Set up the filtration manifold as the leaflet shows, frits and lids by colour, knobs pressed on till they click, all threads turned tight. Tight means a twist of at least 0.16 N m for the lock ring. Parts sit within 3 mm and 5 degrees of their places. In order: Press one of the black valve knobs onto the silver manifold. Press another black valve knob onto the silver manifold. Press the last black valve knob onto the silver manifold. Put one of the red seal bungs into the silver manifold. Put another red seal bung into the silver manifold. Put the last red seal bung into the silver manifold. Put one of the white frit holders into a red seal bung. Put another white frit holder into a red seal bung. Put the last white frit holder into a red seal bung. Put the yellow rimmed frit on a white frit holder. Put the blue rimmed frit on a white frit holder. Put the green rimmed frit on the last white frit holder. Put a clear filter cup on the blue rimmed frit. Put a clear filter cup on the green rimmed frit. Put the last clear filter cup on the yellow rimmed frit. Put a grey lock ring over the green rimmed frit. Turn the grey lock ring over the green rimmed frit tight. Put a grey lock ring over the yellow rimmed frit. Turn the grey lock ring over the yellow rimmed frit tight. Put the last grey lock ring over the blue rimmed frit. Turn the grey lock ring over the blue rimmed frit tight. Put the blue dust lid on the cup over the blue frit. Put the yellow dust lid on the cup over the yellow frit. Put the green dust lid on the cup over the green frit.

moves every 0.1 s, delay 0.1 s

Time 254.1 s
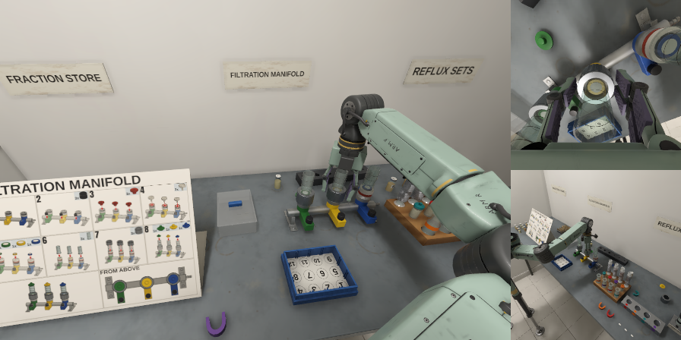C534 R563597367500600500594500467060e578558281

R500500500500445500500
R500500500500446500500
R500500500500444500500e500500500
R499500500500444500500e499494499
R500500500500445500500
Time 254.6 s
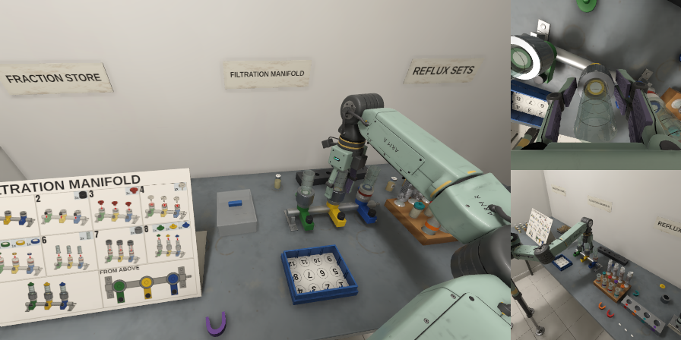C534 R563596367500600500580500559060e578558281

R500500500500446500500
R500501500499445500500e499500502
R500500500500444499500e498493500
R500499500500446500500
R500500499500446500500
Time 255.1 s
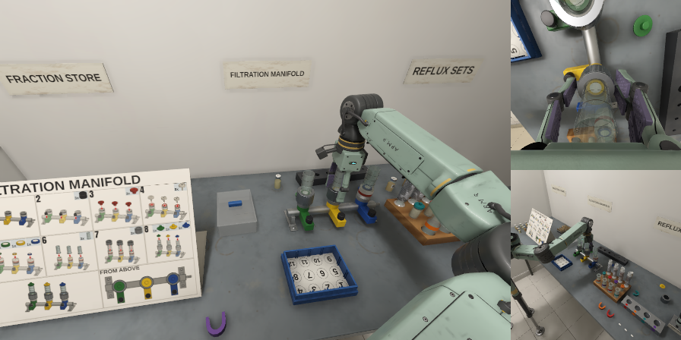C534 R563597367500600500495500600060e578557281

R500501500500445500500e500500501
R500500500500445500500e499495499
R500499500500446500500
R501500500500449500500
R500501500500467500500
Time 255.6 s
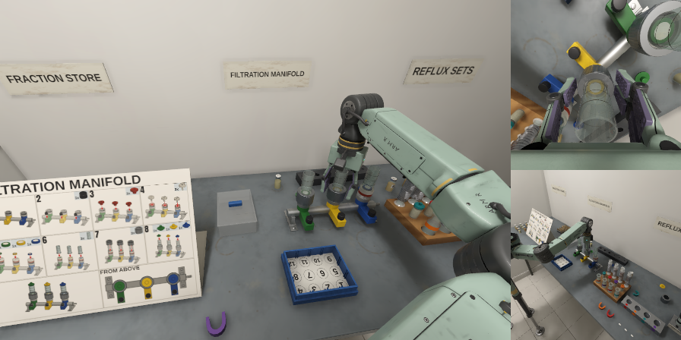C533 R563596367500600500414500552060e578557281

R500500500500486500500
hold
hold
R500500500500500500478
hold
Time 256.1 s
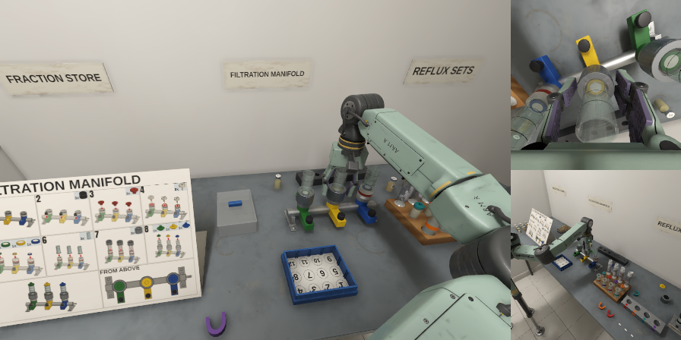C534 R563597367500600500403500524060e578559281

hold
hold
hold
hold
hold
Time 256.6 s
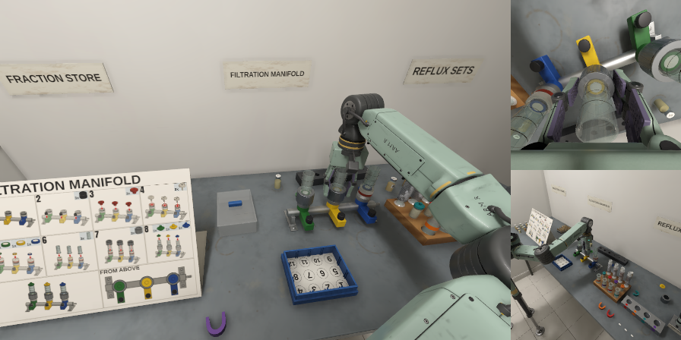C534 R563596367500600500403500524051e578559281

hold
R500500500500504500500
R500500500500522500500
R500500500500542500500
R500500500500553500500
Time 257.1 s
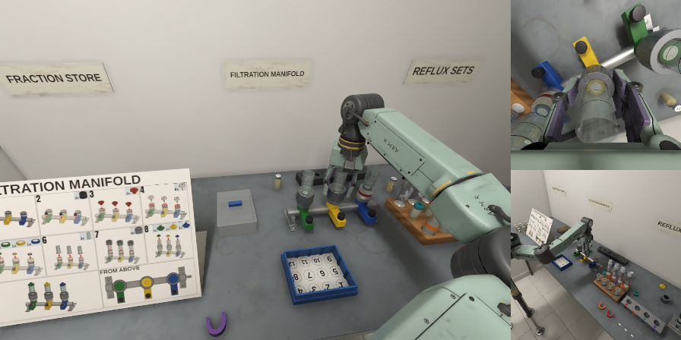C534 R563596367500600500410500543051e578558281

R500500500500554500500
R500500500500556500500
R500500500500556500500
R500500500500554500500e496487497
R500500500500555500500
